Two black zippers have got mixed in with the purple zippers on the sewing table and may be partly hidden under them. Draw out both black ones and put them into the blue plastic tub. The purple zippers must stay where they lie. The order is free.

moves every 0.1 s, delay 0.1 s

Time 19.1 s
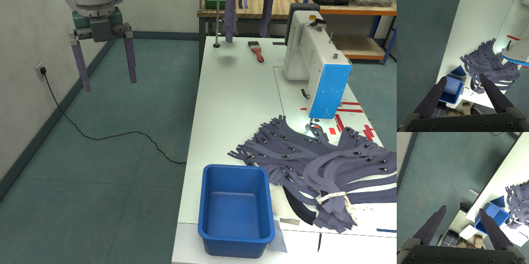C539 R454583390500600500593500536080e400532380 L527575431500600500593500537080e532515487

hold
L501500499499500500500
L506501494497498500500
L513502485493495499500
L523503477489491498500
Re500499500 L532505470485488497500e500521499
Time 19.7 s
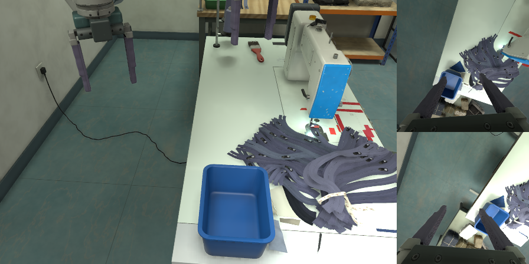C539 R454583390500600500593500536080e400532380 L533576426501600490590503543080e532519487

L541507465482486496500e499530497
L548509463481484495500e498534493
L554512463482483494500e496537488
L554517465483483493500e494537483
L551523467485483492500e492536478
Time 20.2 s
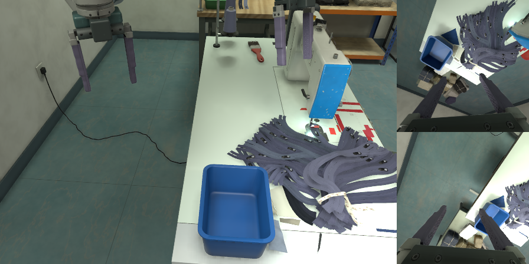C539 R454583390500600500593500536080e400531380 L558582407516591462575514565080e530537482

L544529469488484492500e490535473
L535531468492487492500e488531467
L525532467495491491500e486527463
L514531465498495491500e483522462
L504528464500498491500e482517461
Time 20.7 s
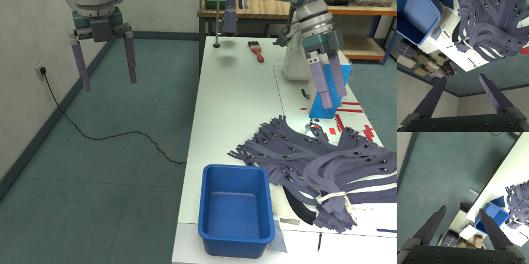C539 R454583390500600500593500536080e400532380 L575598390536582456563514576080e524552464

L497522464501500491500e483511464
L492517466501502491500e483507468
L489512470502504492500e485504473
L489507475502504494500e488501478
L492504482501503495500e491501485
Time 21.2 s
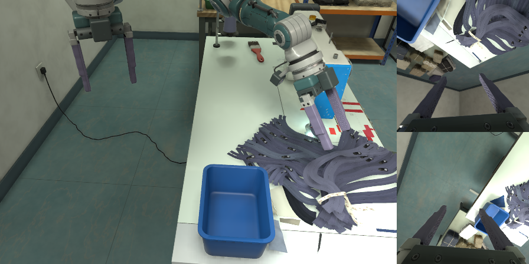C539 R454583390500600500593500536080e400532380 L571607373545578456567502574080e515555447

L496501490501502497500
L498501497
hold
hold
hold
hold
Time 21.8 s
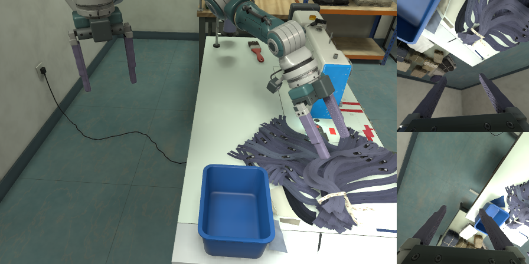C539 R454583390500600500593500536080e400532380 L569607371547577456569500573080e514555445

R500503500e500504500 L500503500e500504501
R500508500e500509500 L500508500e500509501
R500514500e500515500 L500514500e500515501
R500519500e500519500 L501518500e500519501
R500524500e500523500 L500523500e499522500
R500500500e500502500 L500500500e501503501
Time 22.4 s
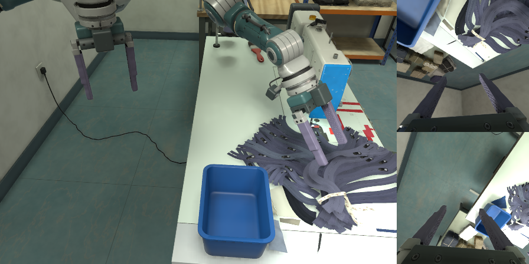C539 R454590390500600500593500536080e400540380 L569614371547577456569500573080e514563445

Re500490500 Le500490500
hold
hold
hold
R499500499 L500499500500500500466
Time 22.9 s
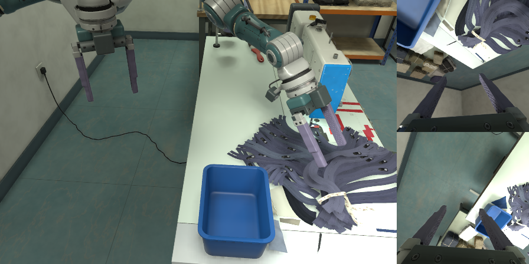C539 R454589390500600500593500536080e400538380 L569613371547577456569500573080e514561445

R493499495 L500500500
R485499491
R477499485
R470499481
R468498480
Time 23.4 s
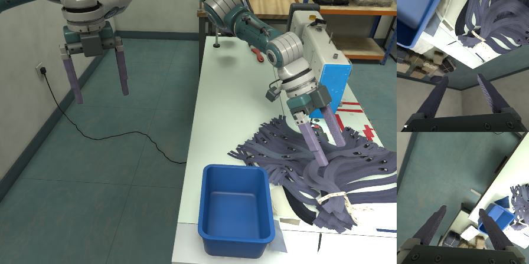C539 R448589386500600500593500536080e394538378 L569613371547577456569500573067e514561445

R469498480
R474499483
R480499488
R489499493
hold
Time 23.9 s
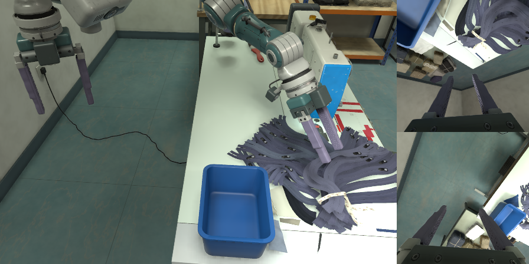C539 R433588377500600500593500536080e378537377 L569613371547577456569500573046e514561445

hold
hold
R500502500 L500501500
R500506500e500503500 L500505500e500506501
R500511500e500510499 L500511500e501512501
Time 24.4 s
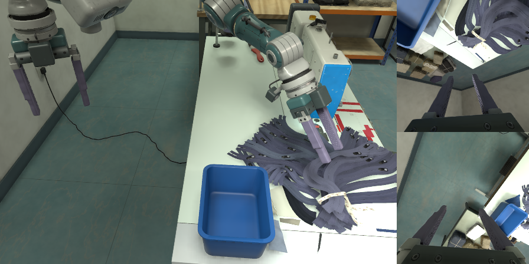C539 R433588377500600500593500536080e378537377 L569613371547577456569500573046e514561445

R500517500e500517500 L500518501e501518501
R500522501e500521500 L500522500e499520500
R500526500e500523501 L500526500e498521498
R500524500e500522500 L500524500e499521498
R500521500e500521500 L500521500e500520500
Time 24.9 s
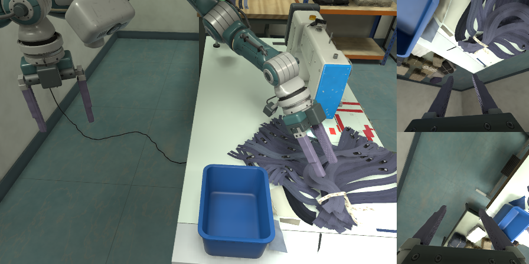C539 R433601377500600500593500536080e378549377 L569626371547577456569500573046e514572445

R500520500e500520500 L500520500e500520500
R500520500e500520500 L500520500e500520500
R500519500e500520500 L500520500e500521500
R500519500e500520500 L500520500e500520500
R500519500e500519500 L500519500e500520500
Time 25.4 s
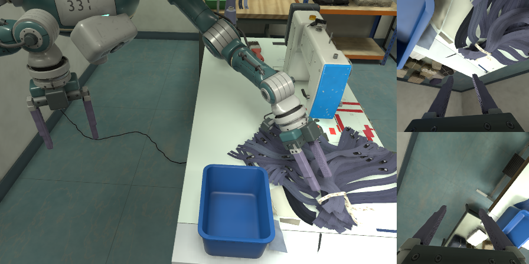C539 R433610377500600500593500536080e378557377 L569636371547577456569500573046e514581445

R500520500e500520500 L500519500e500520500
R500520500e500520500 L500520500e500520500
R500520500e500520500 L500520500e500520500
R500521500e500520500 L500521500e500520500
R500520500e500520500 L500520500e500520500
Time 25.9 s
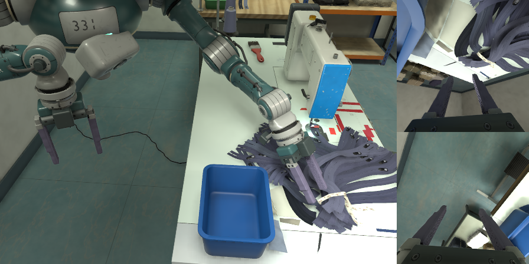C539 R433621377500600500593500536080e378568377 L569647371547577456569500573046e514592445

R500520500e500520500 L500520500e500520500
R500519500e500520500 L500519500e501520500
R500517500e500519500 L500517500e501520501
R500513500e501516499 L500512500e502519502
R500507500e501509499 L500507500e501512501
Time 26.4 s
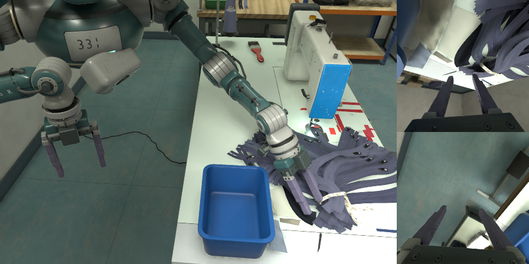C539 R433631377500600500593500536080e378579377 L569657371547577456569500573046e514603445

hold
hold
hold
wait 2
L500502500
L500504500
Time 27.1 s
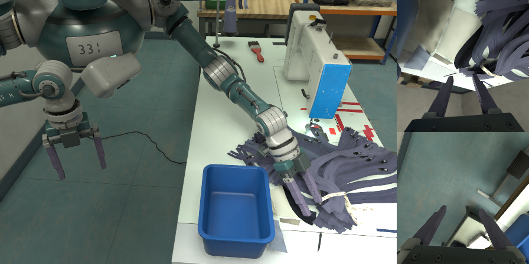C539 R433632377500600500593500536080e378581377 L569658371547577456569500573046e514606445

L500505500
L500506500
L499506500
L499506500
L499506501
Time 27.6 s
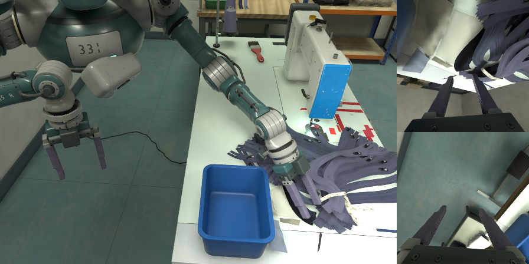C539 R433632377500600500593500536080e378581377 L569660371547577456569500573046e513606444

L499506501500501500500
L500506500
L500506500
L500506500
L500506501
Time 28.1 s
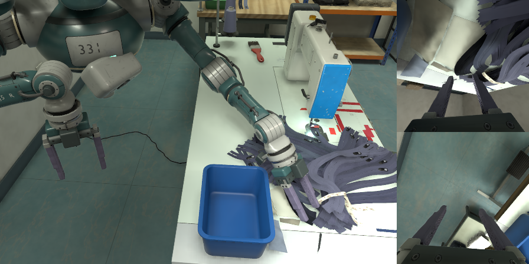C539 R433632377500600500593500536080e378581377 L569664371546577456569500572046e512606444

L500505500
L500506500
L500506500
L500506500
L500500500
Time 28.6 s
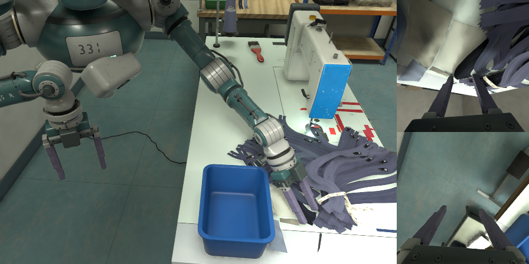C539 R433632377500600500593500536080e378581377 L569666371546577456569500572046e512606443

hold
hold
hold
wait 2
L501501501500500500484
L502502502500500500477
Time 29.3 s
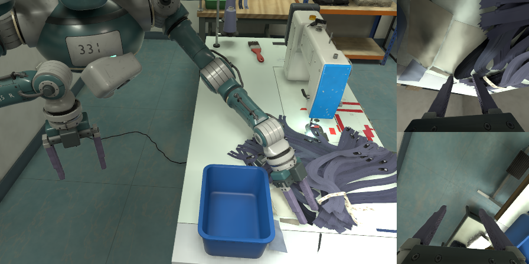C539 R433632377500600500593500536080e378581377 L569666371546577456569500572046e512606443

L503502504
L504502505500500500473
L503502503
L501502502500500500485
L501502501
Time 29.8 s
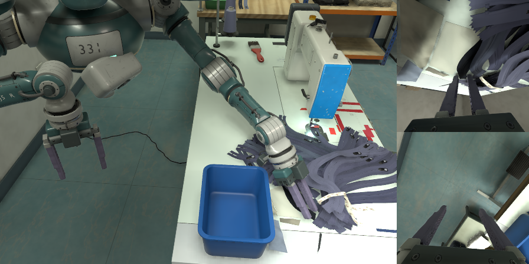C539 R433632377500600500593500536080e378581377 L570666373546577455569500572019e513606444

L501502501500500500491
hold
L500502500500500500491
L500502500500500500491
L500502500500500500492
L500497501
L499491501
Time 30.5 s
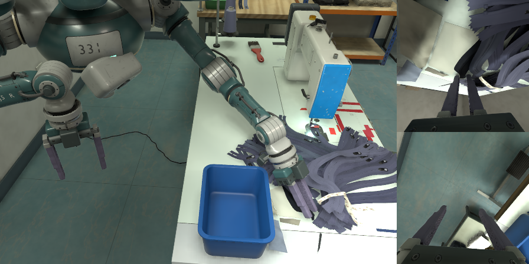C539 R433632377500600500593500536080e378581377 L571666373546577455569500572017e513607445

L499483501
L499479501
L499486501500500500493
L499495500500500500493
L500499500500500500493
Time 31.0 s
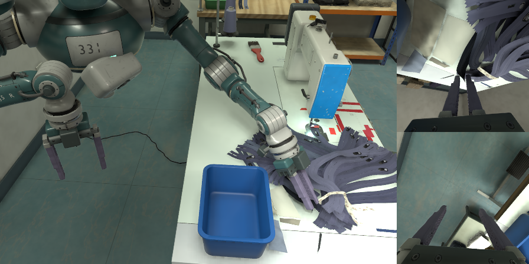C539 R433632377500600500593500536080e378581377 L570659374546577456569500572014e515607448

hold
hold
L500500500500500500494
L500500500500500500494
hold
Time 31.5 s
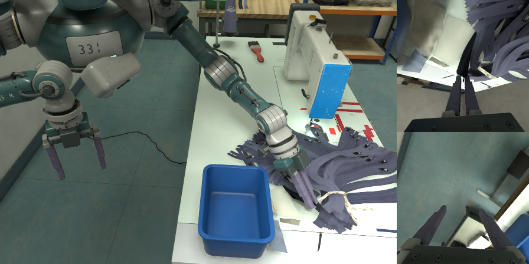C539 R433632377500600500593500536080e378581377 L570658374546577456569500572007e515607448

hold
L497488495499500499500
L494474490
L492460486498499498500
L491450485497498497500
L493444489495498495500
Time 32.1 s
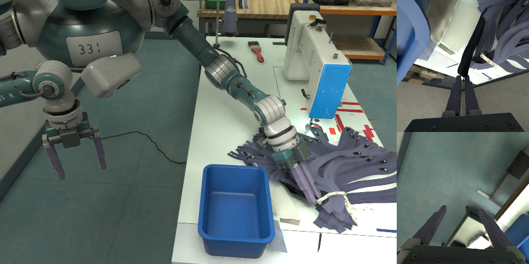C539 R432632377500600500593500536080e378581377 L567643369549574454568500573002e515605447

L497441494494498494500
L500441500494498493500
L501439502493498492500
L502439503493498491500
L502440503493498491500
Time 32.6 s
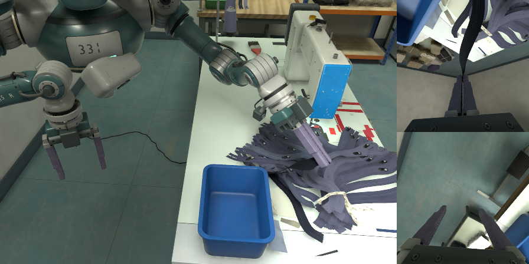C539 R433632377500600500593500536080e378581377 L566610368560560448566500575002e519601447

L503440503493498491500
L502440503493498492500e508481495
L502440503493498492500
L501441503493498491500
L497447501494498492500
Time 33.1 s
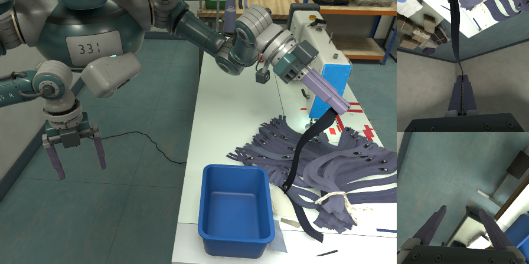C539 R433632377500600500593500536080e378581377 L567581370570545444563500578002e522593445

L492454499495498494500
L482470495496497496500
L472485491498497497500
L465495488499497499500
L463498486499497500500
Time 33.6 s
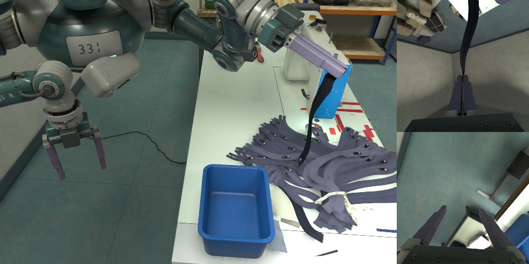C539 R433632377500600500593500536080e378581377 L558563367576534444559500581002e520586437

L462500486500497500500
L461500486500497500500
L462501486500497500500
L464504487501497501500
L470514490502498502500
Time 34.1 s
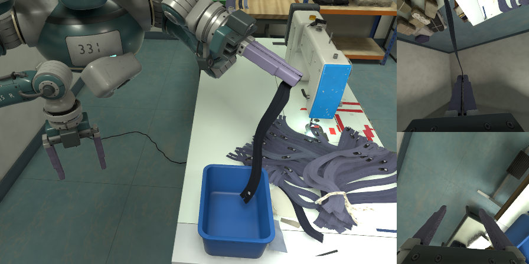C539 R433632377500600500593500536080e378581377 L535564359579534449554500584002e506583423

L477526492502499504500e488507494
L487541495503500506500
L495552498505500508500
L498558500506500509500
L499560501507501510500
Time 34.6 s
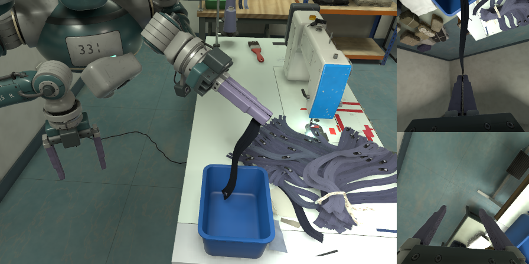C539 R433632377500600500593500536080e378581377 L528586357575547453553500585002e502593424

L498561503507503511500
L497562505508505511500e503524518
L496561506508506511500e503521518
L495561506509506512500e501519518
L495559507509506512500e500517516
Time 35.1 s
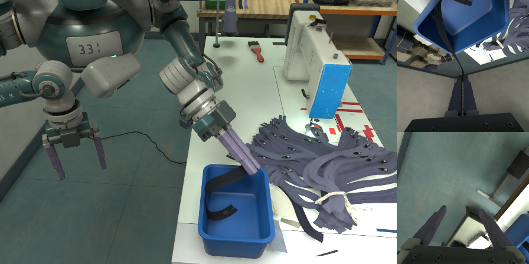C539 R433632377500600500593500536080e378581377 L527616359562565456559499581002e503604431

L495560507509506511500e499515515
L496560506509506511500
L496557506508506511500
L496546505506505509500
L497534504505503507500
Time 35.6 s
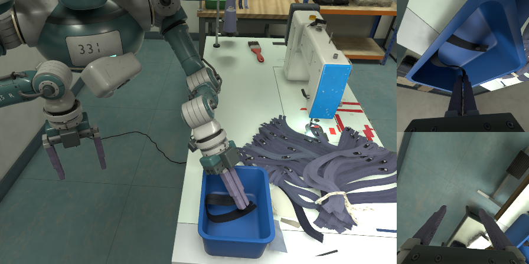C539 R433632377500600500593500536080e378581377 L525650363541583463568500573002e502612440

L498518502503502504500
L499505500
L500500500
L500500500
L500500500500500500522
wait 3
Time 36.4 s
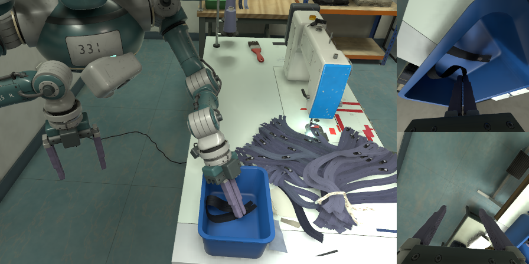C539 R433632377500600500593500536080e378581377 L524654363537586464569500572002e501612440

hold
hold
hold
hold
L500498500500500500515
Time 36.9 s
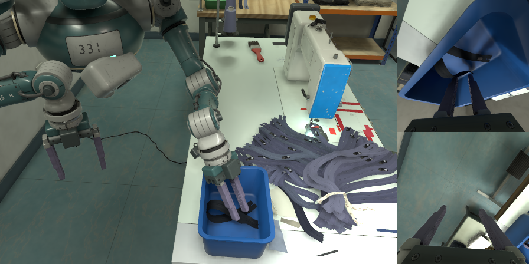C539 R433632377500600500593500536080e378581377 L524654363537586464569500572024e501612440

L500488500
L501477500
L503466499
L506462499
L516467498498502499500
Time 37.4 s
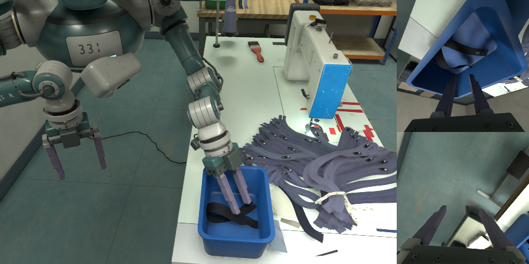C539 R433632377500600500593500536080e378581377 L525643363537585464569500572039e504608437

L528478496497504497500
L540489495496505496500
L547497493495506496500
L551500493495507495500
L551501493495507495500
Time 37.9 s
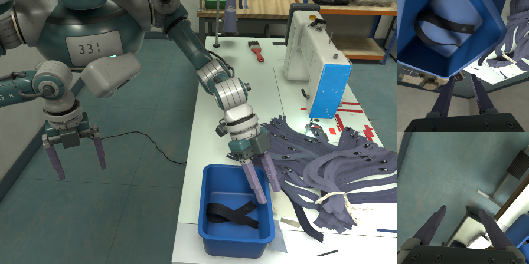C539 R433632377500600500593500536080e378581377 L541635361538582457574501567039e510604439

L550502493495506495500
L548502493495505496500
L540502494496504497500
L530503495498503498500
L516502497
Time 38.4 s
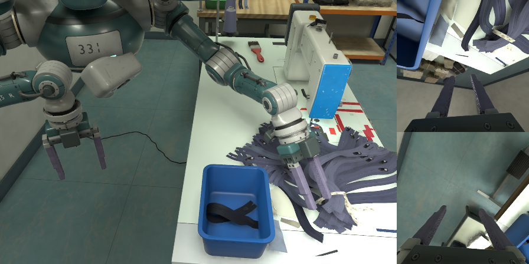C539 R433632377500600500593500536080e378581377 L566636357538575446581501559039e516596438

hold
hold
hold
hold
L500501500
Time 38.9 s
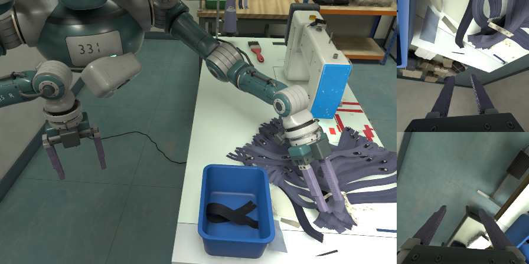C539 R433632377500600500593500536080e378581377 L570636356538574445582500558039e516592435

R500504500e500504500 L500505500e501505502
R500511500e500512500 L500512500e501512502
R500519500e500519500 L500518500e500519501
R500524500e500523500 L500524500e499523500
R500529500e499526501 L500529500e499524500
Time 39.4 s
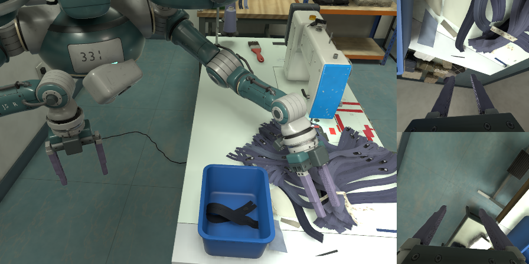C539 R433640377500600500593500536080e378588377 L570644356538574445582500558039e516600435

R500526500e499525501 L500526500e499523500
R500523500e500523500 L500523500e500523500
R500521500e500521500 L500521500e500522500
R500521500e500521500 L500522500e500522500
R500520500e500521500 L500520500e500522501
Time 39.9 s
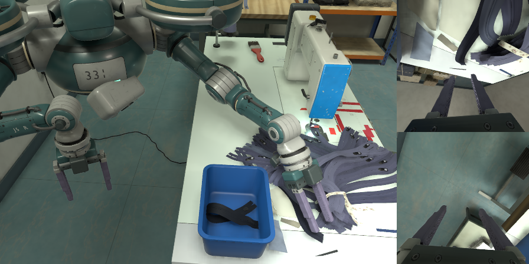C539 R433652377500600500593500536080e378599377 L570656356538574445582500558039e516609435

R500515500e500519499 L500515500e501521501
R500507500 L501507500
hold
hold
hold
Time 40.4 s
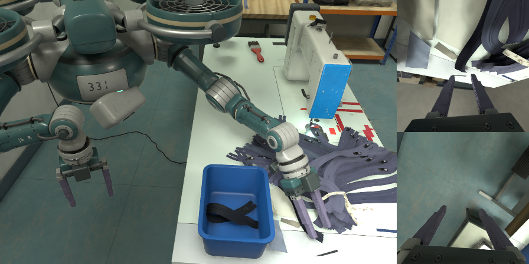C539 R433657377500600500593500536080e378606377 L570661356538574445582500558039e516617435

hold
hold
L499502500
L499505500
L499506500
L499506501
